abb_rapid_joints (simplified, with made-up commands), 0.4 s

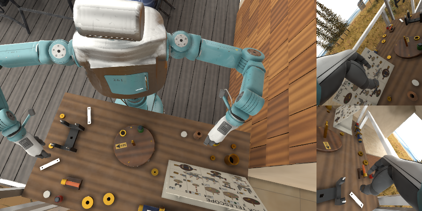R joints 70 95 -66 120 94 -50 -5, 413 -380 226, 0 1 -100, 87 50 1, 27, tips 15 18 124, 15 76 125, 6 43 74. L joints 81 75 -49 110 101 -79 -9, 447 324 344, 0 0 -100, -72 70 0, 28, tips 15 -17 124, 15 -76 125, 6 -43 74. Torso joints 323. Base. Camera 577 82 1122, -34 6 -94, 10 99 2
T_ROB_R: MoveAbsJ [70.5,94.6,-65.7,120.3,94.1,-50.3,-5.1], v10, fine, tool0;
T_ROB_R: g_MoveTo 26.8;
T_ROB_R: Set_thumb [14.6,17.7,123.9];
T_ROB_R: Set_index [14.6,75.8,125.1];
T_ROB_R: Set_middle [6.4,43.2,73.7];
T_ROB_L: MoveAbsJ [81.0,74.9,-48.7,109.8,101.1,-79.3,-8.8], v10, fine, tool0;
T_ROB_L: g_MoveTo 28.1;
T_ROB_L: Set_thumb [15.2,-16.6,124.5];
T_ROB_L: Set_index [15.3,-76.3,125.5];
T_ROB_L: Set_middle [6.3,-43.0,74.2];
Set_torso [323.4];
Set_base [0.0,0.0,0.0];

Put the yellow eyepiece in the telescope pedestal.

T_ROB_R: MoveAbsJ [70.5,94.5,-65.7,120.3,94.0,-50.4,-5.0], v10, fine, tool0;
T_ROB_R: g_MoveTo 26.7;
T_ROB_R: Set_thumb [14.7,18.3,123.9];
T_ROB_R: Set_middle [6.5,43.2,73.8];
T_ROB_L: MoveAbsJ [68.0,79.0,-50.7,99.9,112.4,-74.7,-44.4], v300, fine, tool0;
T_ROB_L: g_MoveTo 28.6;
T_ROB_L: Set_thumb [15.3,-16.6,124.5];
T_ROB_L: Set_index [15.2,-77.0,125.5];
T_ROB_L: Set_middle [6.2,-42.8,74.3];
Set_base [-0.2,0.2,0.0];
